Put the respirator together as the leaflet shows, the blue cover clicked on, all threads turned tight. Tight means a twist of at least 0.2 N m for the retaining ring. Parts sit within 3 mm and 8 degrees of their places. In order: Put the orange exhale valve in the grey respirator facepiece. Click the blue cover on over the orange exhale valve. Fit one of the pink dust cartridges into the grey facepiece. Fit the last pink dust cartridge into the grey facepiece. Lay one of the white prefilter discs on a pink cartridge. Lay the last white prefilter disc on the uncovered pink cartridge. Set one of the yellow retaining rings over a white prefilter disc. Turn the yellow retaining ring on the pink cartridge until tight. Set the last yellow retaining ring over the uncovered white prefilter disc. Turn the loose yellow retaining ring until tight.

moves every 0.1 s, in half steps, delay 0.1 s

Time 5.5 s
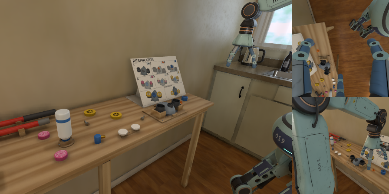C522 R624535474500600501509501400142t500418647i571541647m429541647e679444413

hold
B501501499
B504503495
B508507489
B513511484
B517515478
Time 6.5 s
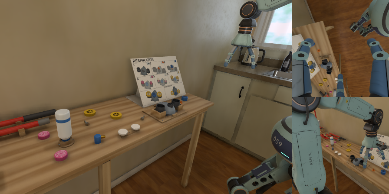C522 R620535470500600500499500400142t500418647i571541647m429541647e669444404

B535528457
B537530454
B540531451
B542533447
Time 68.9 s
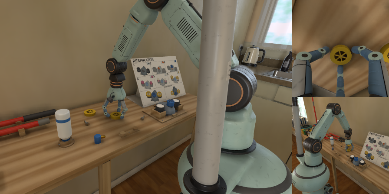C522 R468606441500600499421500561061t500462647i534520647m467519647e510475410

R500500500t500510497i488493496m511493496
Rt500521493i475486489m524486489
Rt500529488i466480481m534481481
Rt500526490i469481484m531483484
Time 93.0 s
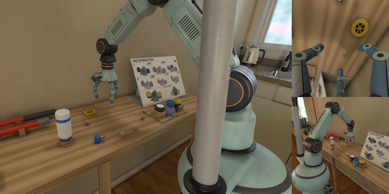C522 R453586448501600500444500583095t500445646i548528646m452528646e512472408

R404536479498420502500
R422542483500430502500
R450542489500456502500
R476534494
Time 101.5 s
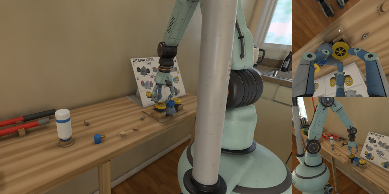C522 R525585450500600500404500527043t500472647i526515647m474515647e544453402

R500500500500386500500t500520490i475486486m525485485
R500500500500382500500t500507497i492495496m508495496
R500500500500384500500t500517492i480488488m521488488
R500500500500384500500t500490505i510505506m490506506
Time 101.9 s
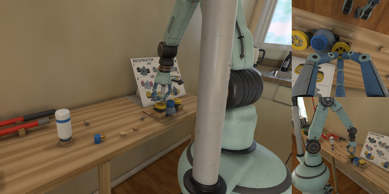C522 R525585450500600500416500445002t500489641i507504640m493504639e544453402

R500500500500384500500t500503500i495497499m505497499
R500502500500390500500t500490506i510507507m489507507
R500512500500416502500t500494503
R500520498500448502500
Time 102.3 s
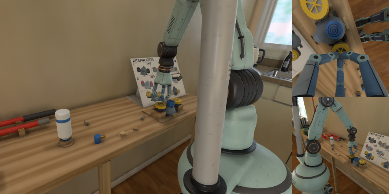C522 R525585450500600500486500401004t500487644i508504642m492504642e544453402

R502520500500476500500
R500516500500500500500
R500508500500550500500
R500508500500596500500i501500500
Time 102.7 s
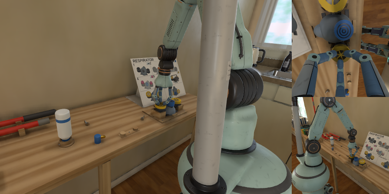C522 R525589450500600500509500400022t500481646i516510646m484510647e543455404

R500508500500618498500
R500508500500624498500i501500500m498500500
R500508498500624500500
R500508498500624500500t500498501m496499501
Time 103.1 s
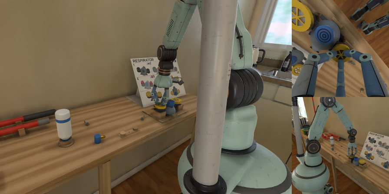C522 R525589450500600501436501423022t500481646i517510646m485511646e542455404

R500508498498622500500
R500506500498620500500t500498502
R500508500500624500500
R500508498500622500500m496500502
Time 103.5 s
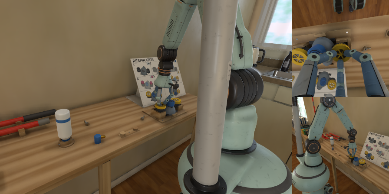C522 R525589450501600500400501503022t500481646i517509646m484509646e542455404

R498508498500622502500
R498508500500624502500t500498501
R498508500500624502500t500498501m497502501
R498508500500624500500
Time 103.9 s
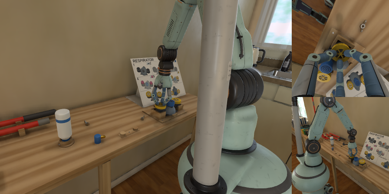C522 R525589450501600500439500580023t500480647i517509646m483508646e542455404

R498508500500624500500m497503502
R498508502500622500500m497503502
R498508502502624500500m497504502
R498508502502624500500
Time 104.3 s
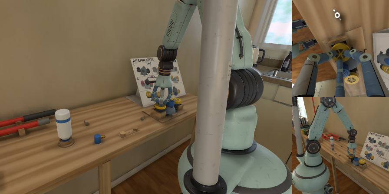C522 R525589450501600499524501597023t500480647i517509646m483508646e542455405

R500508502502624500500
R500508502502626500500m497504502
R500508502502622500500i500501501m497505502
R500508502500622498500
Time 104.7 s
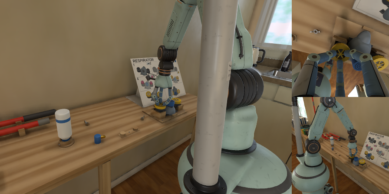C522 R525589449500600500591500541024t500480647i517509646m483509646e542455405

R502508504500624498500t500499500
R502508502500622498500m497505502
R502508502500622498500
R502508500500616498500t500499501i502502501
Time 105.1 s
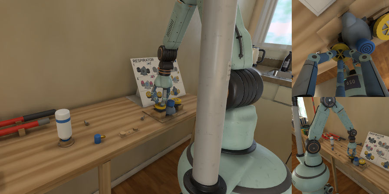C522 R525589450499600500589500454023t500480646i516509646m483510647e542455405

R502508500500576498500
hold
Ri503502501m498502501
Ri503502501
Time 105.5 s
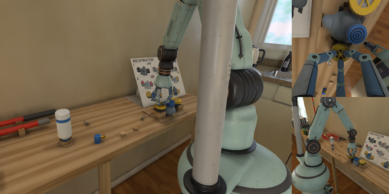C522 R525589450499600500552500415023t500480647i516509646m482511647e542455405

R502506498t500497501i505504501m496503501
R502500498t500496501i506504501
R502494500500494500500
R502494500500452500500i504502501m497501501
R500496500500408500500t500500499i499499500m500499500
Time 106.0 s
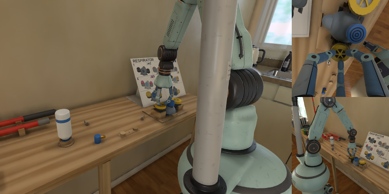C522 R525589450500600500554500416031t500477647i521513647m480513648e543455404

R500498500500386500500t500501499m502497499
R500500500500382500500i497498499
R500500500500380500500
R500500500500380500500
